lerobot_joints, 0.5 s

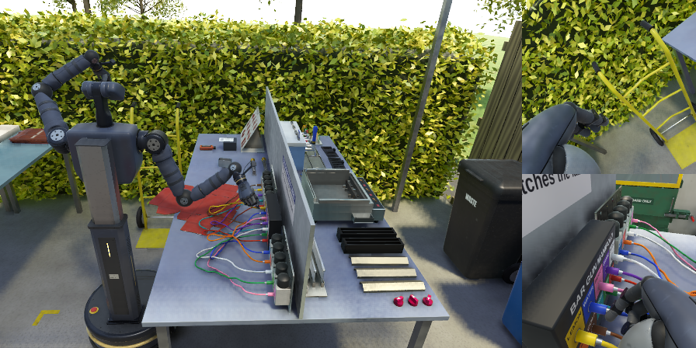R joints -7 20 87 106 -33 -95 97, -38 -740 146, -2 -58 -82, -100 3 0, 23, tips 15 21 124, 15 74 125, 7 44 71, -10 41 64, -22 40 57. L joints 129 33 -82 85 91 -99 52, 531 142 588, 0 0 -100, -100 0 0, 96, tips 15 12 123, 21 -106 124, 4 -106 125, -13 -107 122, -28 -104 102. Torso joints 759. Base. Camera -1543 -631 1081, 89 -7 -45, -6 -100 4
{"right_j1.pos": -6.9, "right_j2.pos": 19.5, "right_j3.pos": 87.0, "right_j4.pos": 105.8, "right_j5.pos": -33.0, "right_j6.pos": -94.8, "right_j7.pos": 97.0, "right_grip.pos": 24, "right_thumb_x.pos": 14.6, "right_thumb_y.pos": 21.2, "right_thumb_z.pos": 124.2, "right_index_x.pos": 15.2, "right_index_y.pos": 73.6, "right_index_z.pos": 125.0, "right_middle_x.pos": 6.6, "right_middle_y.pos": 44.0, "right_middle_z.pos": 70.6, "right_ring_x.pos": -10.2, "right_ring_y.pos": 41.5, "right_ring_z.pos": 63.7, "right_little_x.pos": -21.7, "right_little_y.pos": 39.6, "right_little_z.pos": 57.1, "left_j1.pos": 128.6, "left_j2.pos": 32.8, "left_j3.pos": -81.9, "left_j4.pos": 84.8, "left_j5.pos": 90.6, "left_j6.pos": -99.1, "left_j7.pos": 52.1, "left_grip.pos": 100, "left_thumb_x.pos": 15.1, "left_thumb_y.pos": 12.0, "left_thumb_z.pos": 123.1, "left_index_x.pos": 21.1, "left_index_y.pos": -105.7, "left_index_z.pos": 124.2, "left_middle_x.pos": 4.0, "left_middle_y.pos": -106.2, "left_middle_z.pos": 125.3, "left_ring_x.pos": -12.5, "left_ring_y.pos": -106.9, "left_ring_z.pos": 121.5, "left_little_x.pos": -28.1, "left_little_y.pos": -104.4, "left_little_z.pos": 102.2, "t1.pos": 759.5, "forward.pos": 0.0, "left.pos": 0.0, "turn_left.pos": 0.0}

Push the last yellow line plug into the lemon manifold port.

{"right_j1.pos": -1.9, "right_j2.pos": 13.1, "right_j3.pos": 89.1, "right_j4.pos": 128.7, "right_j5.pos": -38.4, "right_j6.pos": -105.2, "right_j7.pos": 82.6, "right_grip.pos": 26, "right_thumb_x.pos": 14.6, "right_thumb_y.pos": 19.7, "right_thumb_z.pos": 124.1, "right_index_x.pos": 15.2, "right_index_y.pos": 74.9, "right_index_z.pos": 125.0, "right_middle_x.pos": 6.5, "right_middle_y.pos": 43.5, "right_middle_z.pos": 74.3, "right_ring_x.pos": -10.2, "right_ring_y.pos": 40.8, "right_ring_z.pos": 65.1, "right_little_x.pos": -20.8, "right_little_y.pos": 39.6, "right_little_z.pos": 59.5, "left_j1.pos": 128.5, "left_j2.pos": 32.8, "left_j3.pos": -81.9, "left_j4.pos": 84.7, "left_j5.pos": 90.5, "left_j6.pos": -99.0, "left_j7.pos": 52.1, "left_grip.pos": 100, "left_thumb_x.pos": 15.1, "left_thumb_y.pos": 12.0, "left_thumb_z.pos": 123.1, "left_index_x.pos": 21.1, "left_index_y.pos": -105.6, "left_index_z.pos": 124.2, "left_middle_x.pos": 4.0, "left_middle_y.pos": -106.2, "left_middle_z.pos": 125.3, "left_ring_x.pos": -12.5, "left_ring_y.pos": -106.9, "left_ring_z.pos": 121.5, "left_little_x.pos": -28.1, "left_little_y.pos": -104.4, "left_little_z.pos": 102.2, "t1.pos": 759.7, "forward.pos": 0.0, "left.pos": 0.0, "turn_left.pos": 0.0}
